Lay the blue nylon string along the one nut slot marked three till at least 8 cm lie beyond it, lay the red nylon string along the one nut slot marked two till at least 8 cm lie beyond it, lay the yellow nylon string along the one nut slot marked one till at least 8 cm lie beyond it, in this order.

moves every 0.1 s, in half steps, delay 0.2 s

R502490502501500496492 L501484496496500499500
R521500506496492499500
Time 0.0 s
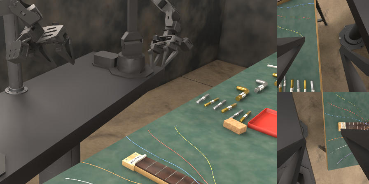C524 R454599497547585524584466458066 L524625579477580444450539577066

R550518514490482501491
R577534521483470506500
R595542523481464506492
R598546524479462507500
R596550526477460507491
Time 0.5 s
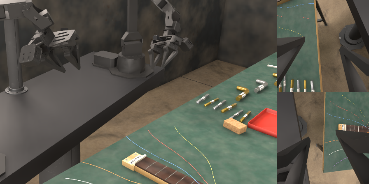C524 R460604499541588523589466470041 L524625579477580444450539577066

R592554527477460507500
R592556527477460507492
R588560529477460507500
R586564530477458507492
R584566530477458507500
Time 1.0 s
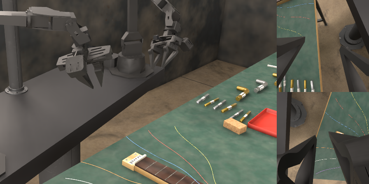C524 R477617503527595517596472501024 L524625579477580444450539577066

R582566530477458509497
R578568529477458509500
R574572529477458509500
R572576527477458507500
R570580528477458507500
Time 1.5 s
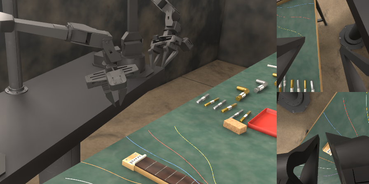C524 R492633507515599507593484532013 L524625579477580444450539577066

R563578524479460507500
R555572523479464507500
R541550519484472502500
R528524515
R518500512498490496500
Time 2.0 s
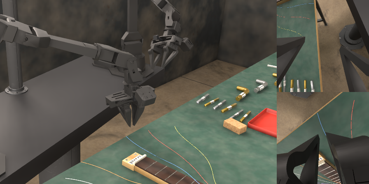C524 R504653511506600493581500558013 L524625579477580444450539577066

hold
hold
R510494501504496500500
R509514491507494505500
R510528485509494509500
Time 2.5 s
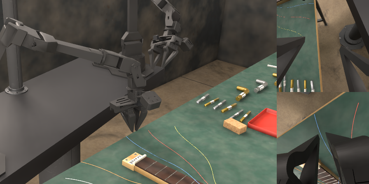C524 R505655512505599491579501561013 L524625579477580444450539577066

R514532482509496509500
R512532484507498505500
R505528493504498503500
R502520498502500500500
R498510500
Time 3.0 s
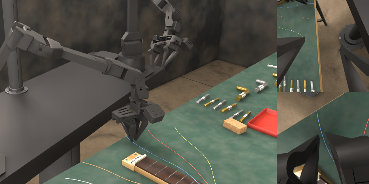C524 R504663509498600495577505564013 L524625579477580444450539577066

R498510500500500500494
hold
hold
hold
R498510500500500500494
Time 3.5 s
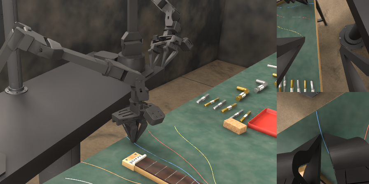C524 R505664509498600495577505564006 L524625579477580444450539577066

hold
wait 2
R500470498505496493500
R498432496512492484500
R484406488519486475500
R475390481524484465500
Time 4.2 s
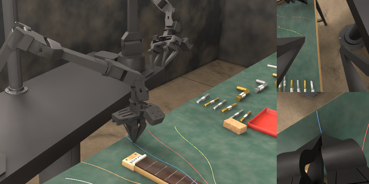C524 R505664509499600495576504564000 L524625579477580444450539577066

R462402466525484461500
R448426456526484463500
R443452449526484463500
R445474444526484465500
R451490450524486467500
